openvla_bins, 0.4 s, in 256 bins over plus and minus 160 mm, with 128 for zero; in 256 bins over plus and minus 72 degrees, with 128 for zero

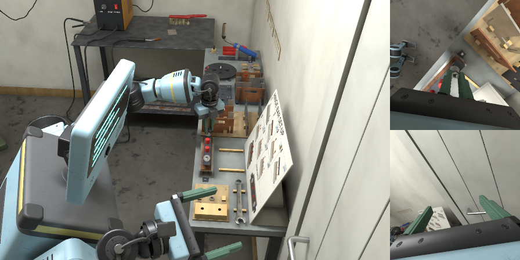R 53 173 703, 92 -18 36, 36 77 -52, 110. L 56 -8 1475, -1 79 61, 90 -26 34, 16. Base. Camera 1827, 1 -79 -61

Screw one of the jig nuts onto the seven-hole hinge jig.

128 128 128 128 128 128 255 127 135 133 128 128 128 0 128 128 128
